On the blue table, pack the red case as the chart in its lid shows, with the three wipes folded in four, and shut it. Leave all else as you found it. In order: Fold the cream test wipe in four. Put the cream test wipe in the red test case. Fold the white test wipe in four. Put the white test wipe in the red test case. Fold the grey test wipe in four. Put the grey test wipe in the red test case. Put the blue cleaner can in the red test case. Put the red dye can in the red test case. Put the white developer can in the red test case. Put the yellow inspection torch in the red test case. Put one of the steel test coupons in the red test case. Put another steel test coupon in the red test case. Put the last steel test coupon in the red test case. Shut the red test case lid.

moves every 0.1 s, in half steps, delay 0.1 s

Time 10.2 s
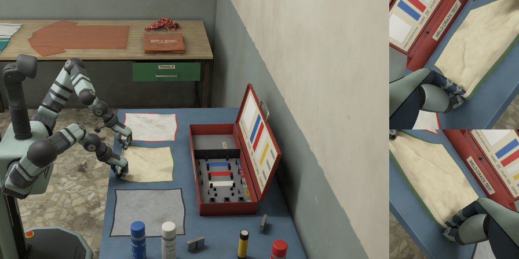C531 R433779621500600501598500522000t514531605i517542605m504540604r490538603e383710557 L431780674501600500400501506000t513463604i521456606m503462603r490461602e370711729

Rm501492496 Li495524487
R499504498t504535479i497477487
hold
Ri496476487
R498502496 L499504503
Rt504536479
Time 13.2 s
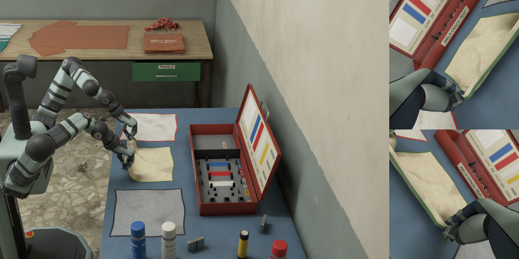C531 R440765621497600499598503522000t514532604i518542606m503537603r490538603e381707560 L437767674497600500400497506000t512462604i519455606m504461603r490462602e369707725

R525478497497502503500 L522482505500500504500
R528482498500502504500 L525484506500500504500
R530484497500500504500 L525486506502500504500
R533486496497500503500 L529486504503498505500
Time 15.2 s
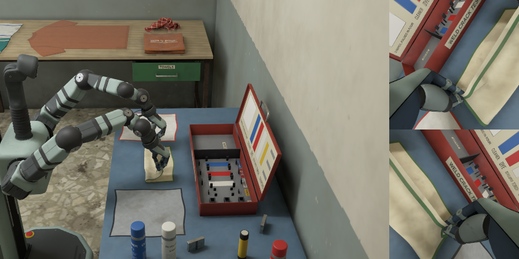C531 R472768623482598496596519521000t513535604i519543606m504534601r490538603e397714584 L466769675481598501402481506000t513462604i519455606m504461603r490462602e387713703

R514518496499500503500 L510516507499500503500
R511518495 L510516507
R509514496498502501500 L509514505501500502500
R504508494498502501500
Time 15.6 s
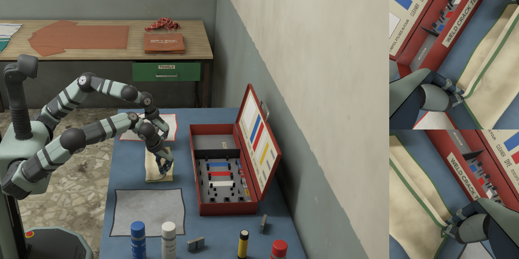C531 R475772623480598495596520521000t513535604i519544606m504534601r490538603e400717587 L468773675479598501402479506000t513462604i520455606m504461603r490462602e390716702

L498502505
hold
R500498496
hold
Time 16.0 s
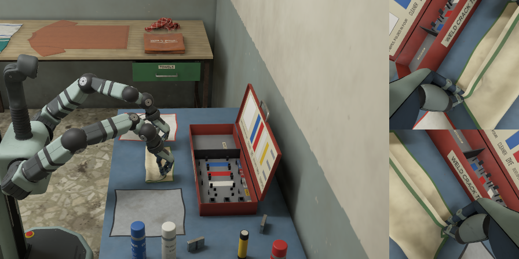C531 R475772623479598495595521521000t513535604i519544606m504534601r490538603e401718588 L469773675479598501402479506000t513462604i520455606m504461603r490462602e391717701

hold
R497498495
R493498494 L494498505 B502500500
R489498494 L489498505 B504500500
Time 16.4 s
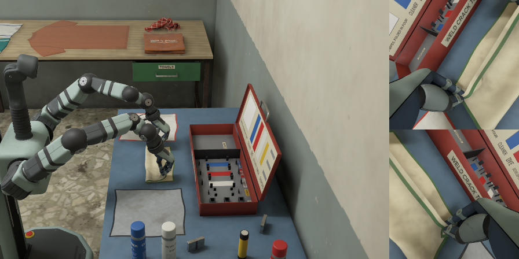C531 R475773623479598495595521521000t513535604i519544606m504534601r490538603e401718588 L469773675479598501402479506000t513462604i520455606m504461603r490462602e391717701

R486498493 L485500505 B507500500
R481498493 L478500504 B509500500
R477498493e496498478 L475500503 B512500500
R472498493 L473498504e494498520 B513500500
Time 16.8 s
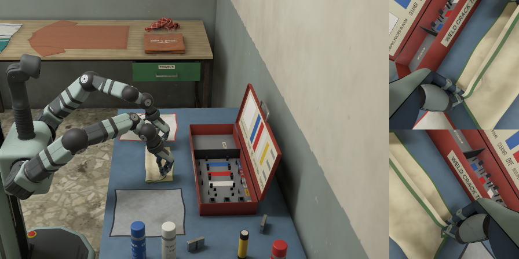C531 R475773623480598495596521521000t513535604i519544606m504534601r490538603e402716585 L469774675479598501402479506000t513462604i520455606m504461603r490462602e392715704

R472498493 L470498503 B514500500
R471498494 L467500504 B514500500
R470498492 L469498504 B514500500
R472498493 L470498503 B513500500
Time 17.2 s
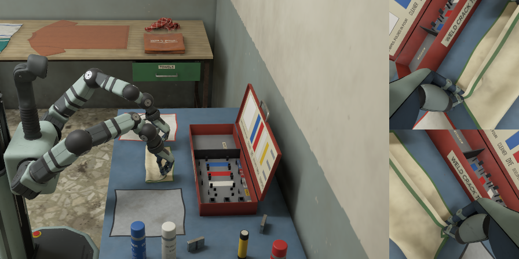C531 R476773623480598495596521521000t513535604i519544606m504534601r490538603e406715580 L469774675479598501402479506000t513462604i520455606m504461603r490462602e395714709

R475496494 L475498503 B512500500
R480498494 L479498503 B510500500
R486498493 L484498503 B507500500
R490498493 L488498503
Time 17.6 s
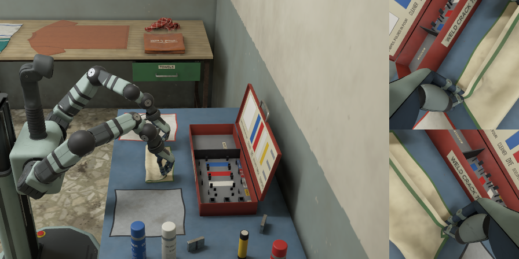C531 R476773623480598495596521521000t513535604i519544606m504534601r490538603e409713577 L469774675479598501402479506000t513462604i520455606m504461603r490462602e398712713

R493496494 B501500500
hold
hold
hold
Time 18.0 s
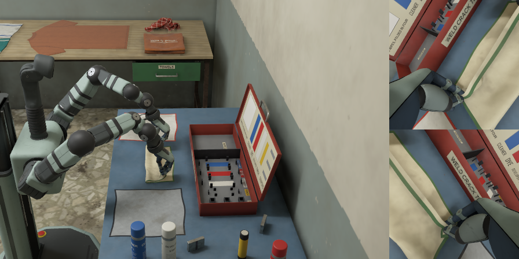C531 R475772622480598495596521521000t513535604i519544606m504534601r490538603e410713576 L469773675479598501402479506000t513462604i520455606m504461603r490462602e398712713

L498500505
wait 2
R491490500500500500500 L491492500500500500500
R487482500501500502500 L487484500499500503500
R481476498502500504500 L480480500
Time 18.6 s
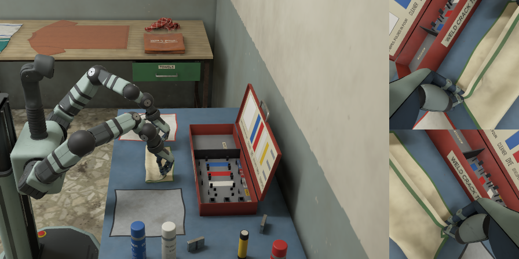C531 R475772623479598495595521521000t513535604i519544606m504534601r490538603e409712576 L469773675479598501402479506000t513462604i519455606m504461603r490462602e398712713

R479476497 L478478501499500503500
R477474498502500504500 L476476500497500503500
R474474497 L474478501497500503500
R472474497502500504500 L472478502499500503500
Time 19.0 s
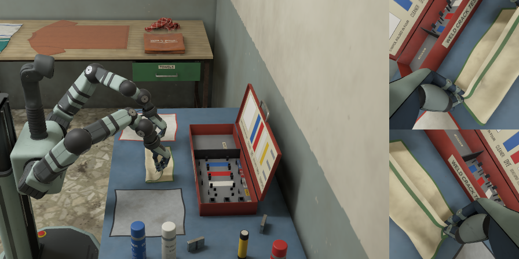C531 R471767623477597496595523521000t513536604i519544606m504534601r490538603e407710576 L464769674477597499403477506000t513462603i519455606m504461603r490462602e395710714

R471474498503500505500 L469478499498500505500
R470476496503500505500 L467480500498498505500
R468478497501500506500 L467482500499500507500
R468480497499500507500 L469484499501500506500
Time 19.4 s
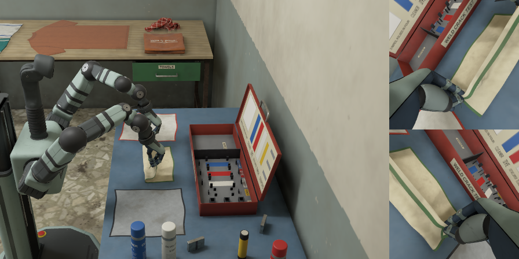C531 R465762622474596498594526522000t513536603i519544606m504534601r490538603e403708574 L458764674474596498404474506000t513461603i519455606m504461603r490462602e391708716

R469482499499500507500 L471484500501500506500
R469486499501500506500 L471488500499500507500
R471488498500500504500t505532480 L471490500499500507500
R474488497498500505500 L473490499
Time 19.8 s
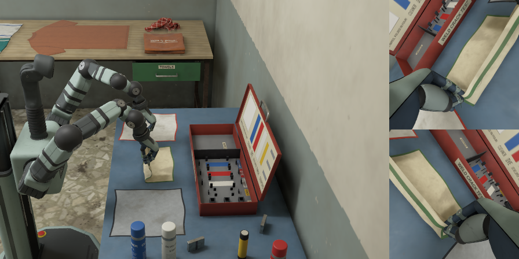C531 R458758622469595498593531522000t513536603i519544606m504534601r490538603e400706573 L452761674469595497405469506000t513461603i519455606m504461603r490462602e389706716

R477490498 L478492499500500504500
R486494498499500503500 L487496500
R495498498
hold
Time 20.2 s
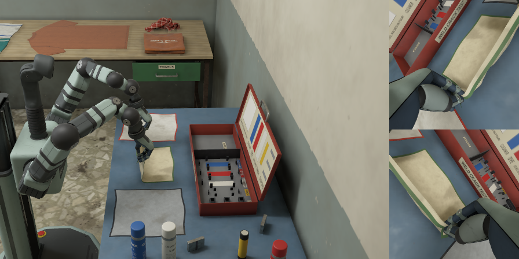C531 R454757622466594497592534521000t513536603i519544606m504534601r490538603e398704573 L447760674466594497406466506000t513461603i519455606m504461603r490462602e387705717

hold
hold
hold
hold
R504504500501500502500 L503504501501500502500
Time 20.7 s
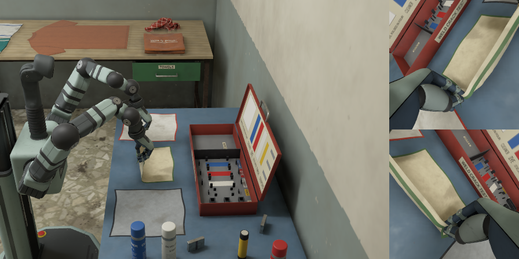C531 R454757622466594497592534521000t513536603i519544606m504534601r490538603e398704573 L448760674466594497406466506000t513461603i519455606m504461603r490462602e387705716

R511508499501500506500 L510508502501500506500
R515512500500500509500 L514512502500500509500
R516512501500502509500e510502526 L514512502500502509500
R516514501500500509500 L514512502500502509500
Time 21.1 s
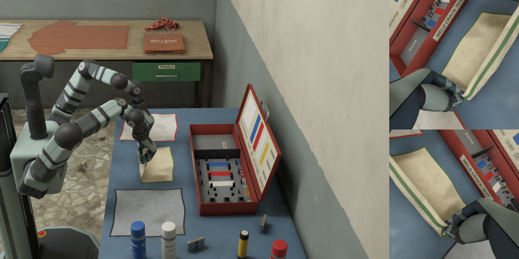C531 R456759622461592497590539521000t513536603i519544606m504534601r490538603e400705575 L450762674461592497408461506000t513461603i519455606m504461603r490462602e389706714

R517512499498500510500 L514512502498500510500e516504477
R519516498499500512500 L516516501498500510500
R520518500499500512500 L519516502501500511500
R522518499499500512500 L519518502500500513500
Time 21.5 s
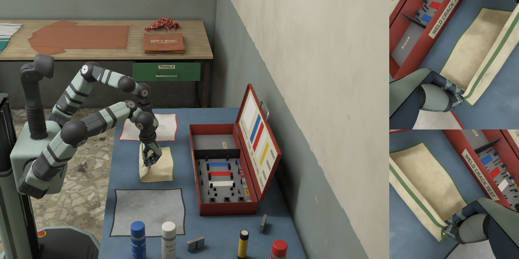C531 R460762622453588497586546521000t513536603i519544606m504534601r490538603e404707582 L454765674454589496411454507000t513461603i519455606m504461604r490462602e393707710

R522518499499500512500 L519518502500500513500
R522518501499500512500 L520518504499500512500
R522520499499500512500 L521518503499500512500
R522520499499500512500 L521518503499500512500
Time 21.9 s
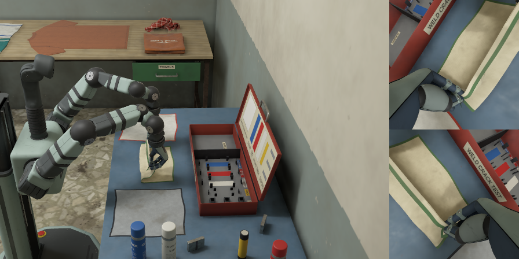C531 R465766623445584496582554520000t513536603i519544606m504534601r490538603e409711591 L458769674446584496416446507000t513461603i520455606m504461604r490462602e399710702

R523518498499502512500 L519516502499500512500
R522518499499500512500 L517516503501500511500
R519518498499500512500 L517516503501500511500
R518518496500500509500 L517516503499500512500
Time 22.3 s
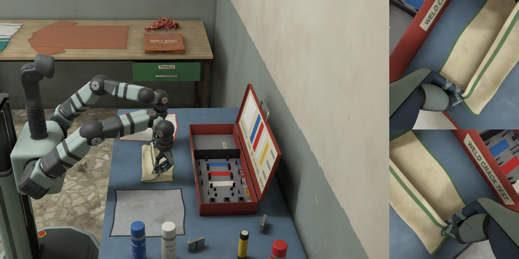C531 R470770623438578496576562520000t513536603i519544606m504534601r490538603e414717600 L463772675438578495421439507000t513461603i520455606m504461604r490462602e405715694

R518516496500500509500 L516514501500502509500
R516514497498500510500 L514512502500502509500
R514514498497500508500 L512512503500500509500
R513514499499500507500 L511512504499500507500
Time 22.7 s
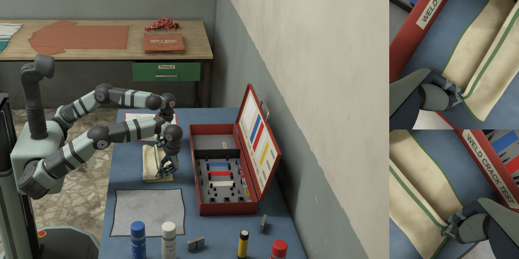C531 R474774623432573495571567519000t513536603i519544606m504534601r490538603e419725606 L466775675432573495427433508000t513461603i520454607m504461604r490462602e410722687

R508510498501500506500 L508510503500500504500
R503506497 L503506503500500504500
hold
R498498496500500500500
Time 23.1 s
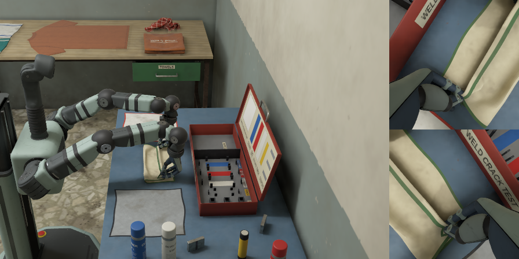C531 R476776623430571495569570519000t513536603i519544606m504534601r490538603e421730607 L468777675429570494429430509000t513461603i520454607m504461604r490462602e413726684

hold
hold
R497500499 L497500499
hold
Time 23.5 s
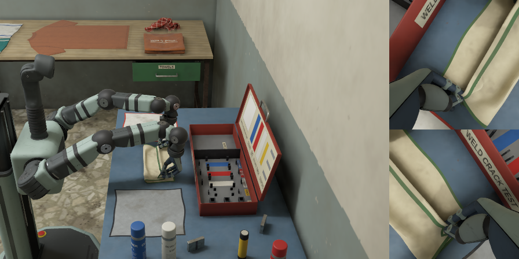C531 R477776623429571495569570519000t513536603i519544606m504534601r490538603e422731607 L468777675429570494429430509000t513461603i520454607m504461604r490462602e413727684

hold
hold
R496500500
hold
R497498499
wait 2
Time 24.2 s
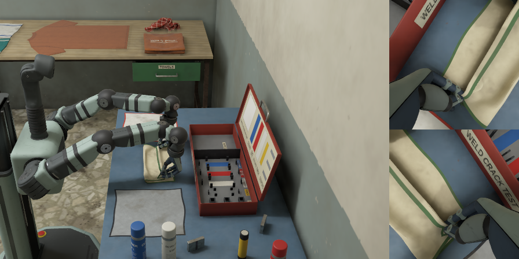C531 R476776623430571495569570519000t513536603i519544606m504534601r490538603e422731608 L468777674429570494429430509000t513461603i520454606m504461604r490462602e413727684

hold
Rt505529483i496476488m500498499r500501500 Lt504472482i496524488m500507496r500499500
Rt502516492i498488494m500505501r499507500 Lt502486492i497512494m500499499r499493500
Rt500496500i499503499m499513503r499513500 Lt500506500i498498498m500489501r499487500
Rt499488501i499508499m499518503r499514500 Lt499515502i499490500m498485502r499486500
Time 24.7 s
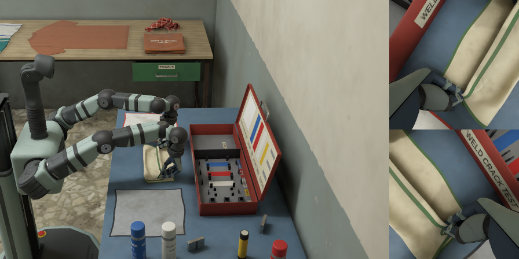C531 R477776623429571495569570519000t513536603i519544606m505535602r489539602e422731608 L468777674429570494429430509000t513461603i519454607m505460604r489461602e413727684

Rt500486502i499511499m499514503r500511500 Lt500518502i499492499m499485502r501491500
Rt500488501i498510499m500511502r501506500 Li499493499m499488502r501494500
Rt500496500i499505500m500505501 Lt500505500i500498499m499496500
Ri499500500 Li500501500m500499500
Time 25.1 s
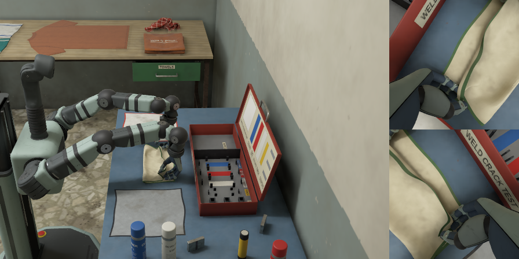C531 R477776623430571495569570519016t513524605i518555605m503552605r489554602e422731608 L468777675429571494429430509018t513476604i517445606m504445605r489447602e413727684

Rt500501500i500498500 L497500499r500499500
Lt500499500
Lm500500501
hold
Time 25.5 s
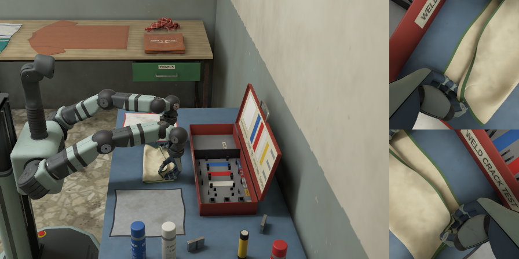C531 R477776623429571495569570519018t513524604i517555605m504554605r490554602e422731608 L468777674429571494429430508019t513476604i518446606m503445605r490445602e413727684

hold
Lm500500499
R497498499 L498498501m500500499
R500496496499500498500 L500496504501500497500
R506496495498500496500 L507496506500500496500
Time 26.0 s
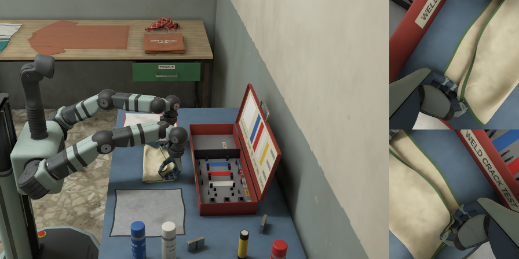C531 R477775623430571495569570519018t513524604i517555605m504554605r490554602e422731608 L469777675429571495429430508018t513476604i518446606m503445605r490445602e413727684

R512496497500500496500 L513496505500500496500
R516498501500500496500 L519498502500500496500
R521500502500500496500 L522498501500500496500
R521498502501500493500 L523496502501500493500
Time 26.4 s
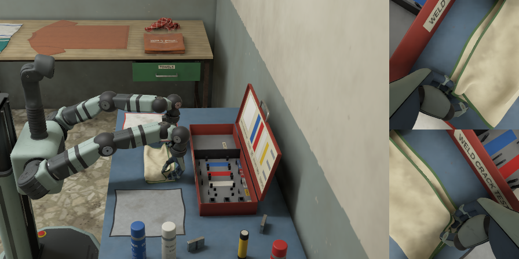C531 R481775623432573495571568519018t513524604i517555605m504554605r490554602e423734608 L473776675432573495427432508018t513476604i518446606m503445605r490445602e414729684

R520494500501500488500 L523492502501500488500
R517486499501500484500 L521486503501498484500
R515478500501500482500e495486494 L520480504501498482500
R512474497502500481500e490474492 L515474504502500479500
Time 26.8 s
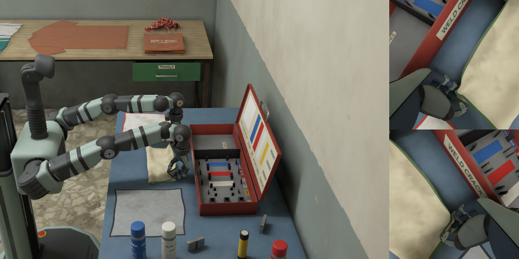C531 R486773623439579495577561519018t513524604i517555605m504554605r490554602e425737607 L479774676439579495421439507018t513476604i518446606m503445605r490445602e416732683

R505474496503500479500e486466493 L506472504501500478500
R498474496501500478500e481462493 L499472503501500478500
R496474495502500479500 L494474505502500479500
R494474492502500479500 L492474506502500479500
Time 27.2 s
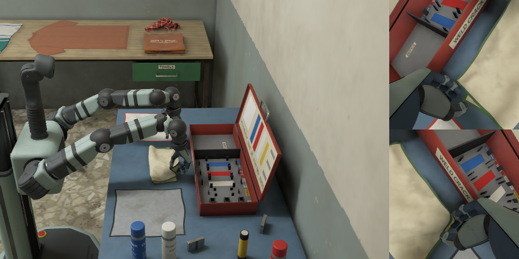C531 R488768622452588496586548520018t513524604i517555605m504554605r490554602e421728606 L481769677453588496412453507018t513476604i518446606m503445605r490445602e413726685

R493476490502500479500 L492474506502500481500
R491476491502500481500 L492474506502500481500e486478526
R491478491501500484500 L491476504501500484500
R494480492500500485500 L489478505502500486500
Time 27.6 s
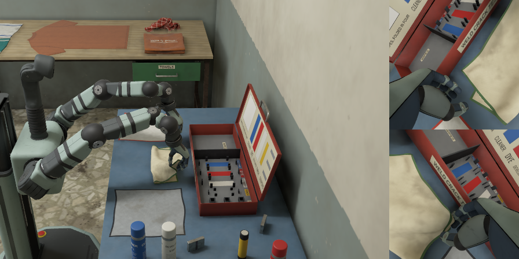C531 R488763620465594498592534521018t513524604i517555605m504554605r490554602e415719599 L481763678466594497406466506018t513476604i518446606m503445605r490445602e408719691

R492482493500500487500 L489478505502500486500
R490484493501500488500 L491482504501500488500
hold
L497498499
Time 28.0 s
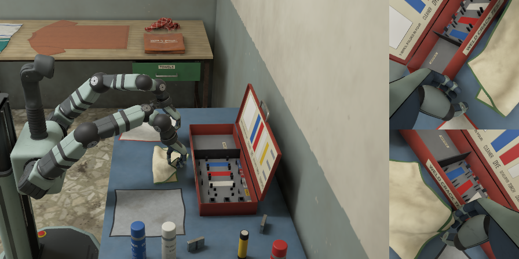C531 R487759619474597498594526521018t513524604i517555605m504554605r490554602e412713591 L479759679475597498403475506018t513476604i518446606m503445605r490445602e404714699

R500500500
hold
hold
hold
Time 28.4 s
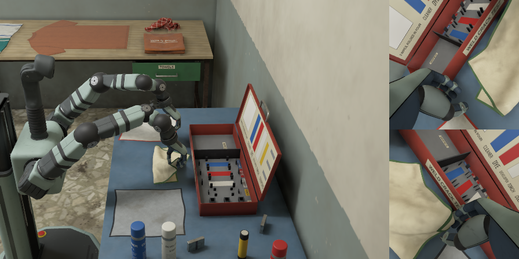C531 R487760619474597498594526521018t513524604i517555605m504554605r490554602e411713591 L480760679474597498403475506018t513476604i518446606m503445605r490445602e404714699

hold
R496500500
L496500500
hold
hold
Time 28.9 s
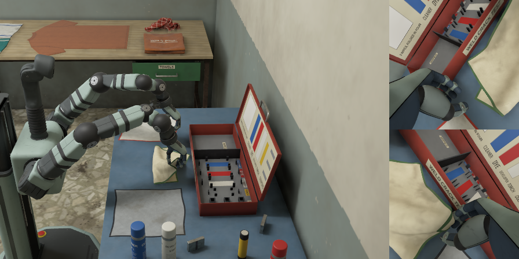C531 R487760619474597498594526521018t513524604i517555605m504554605r490554602e411713590 L479760679474597498403475506018t513476604i518446606m503445605r490445602e403714699

hold
Rt500503500i500498500m500497500r500496500 L507502490500500496500t500501500i500499500r500499500
Rt500504500i500496500m500495500r500494500 L515506480500502491500
Rt500504500m500495500 L517512475499502489500
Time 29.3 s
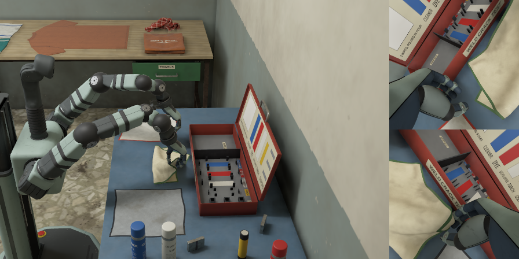C531 R486760619474597498594526521015t513525604i517554605m504553605r490553602e411713590 L481760677477597498403477506018t513476604i518446606m503445605r490445602e404714699

Rt500504500i500496500m500495500r500494500 L518514472500502487500
Rt500504500i500496500m500495500r500494500 L521518473502502486500
Rt500504500i500496500m500495500r500494500 L521522470500502485500
Rt500504500i500496500m500495500r500494499 L521526473500502485500
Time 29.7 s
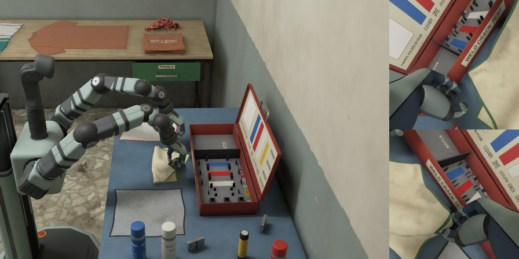C531 R486760619474597498594526521005t513530604i517549605m504547605r490545603e411713590 L486764671486599500401486508019t513477604i518445606m503445605r490444602e405716699

Rt500504500i500496500m500495500r500494499 L518526476501502484500
Rt500504500i500495500m500495500 L514528478500502485500
Rt500505500i500495500m500494500r500497500 L510530480498502486500
Rt500506500i500494499 L510532484499502487500
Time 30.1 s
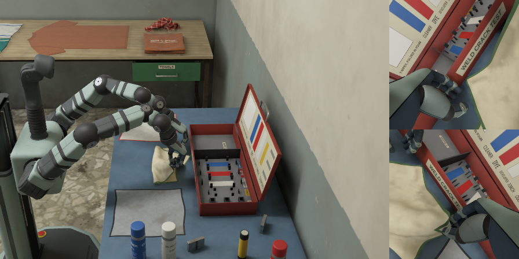C531 R487760619474597498594526521000t513533605i517546606m503541606r489539602e411713590 L490770666497600500400497509019t513477604i518445606m503445605r490444602e407718702

Rt500507499i500493498 L508532488499500489500
Ri500496499 L505530491499500489500
Rt501519493i499488496m501495497 L503526492500500491500
Rt504531484i498480491m501491494 L500516496500500496500
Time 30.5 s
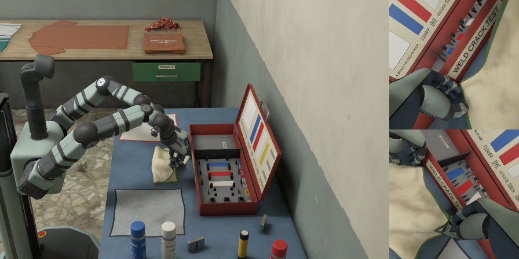C531 R487760619474597498594526521000t513534606i518545606m503538606r489538602e411713590 L493777663506600499401506510019t513477604i518445606m503445605r490444602e409721705

Rt505539475i497475486m501489492
Ri497475487
L498498501
Rt506535477m501493495
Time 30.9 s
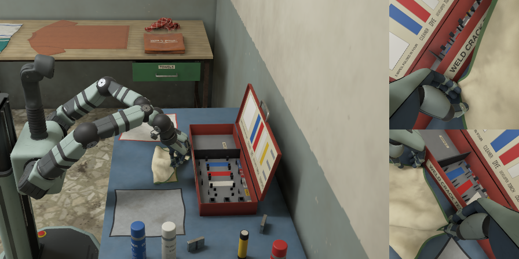C531 R487760619474597498594526521000t512538604i519546607m504535603r489538602e411713590 L493779663507600499401507510019t513477604i518445606m503445605r490444602e409722705

hold
hold
L498498501
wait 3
L498500501
hold
L498502501
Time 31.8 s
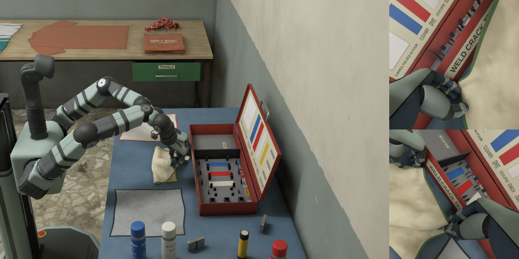C531 R487760619474597498594526521000t512538604i519546607m504534603r489538602e411713590 L493779663507600499401507510019t513477604i518445606m503445605r490444602e409722705

hold
L498502501
hold
L498502501
